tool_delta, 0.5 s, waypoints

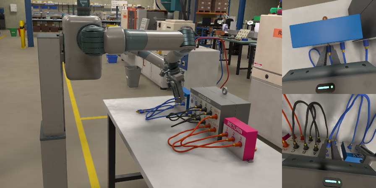R 270 517 1718, 32 94 10, -29 0 96, 17. L 281 613 1953, 31 95 10, 29 0 -96, 17. Base. Camera 1544, 1 28 96, 100 -3 0

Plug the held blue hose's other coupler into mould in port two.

R498500502500500500483 L511500503500502500483 B499500500
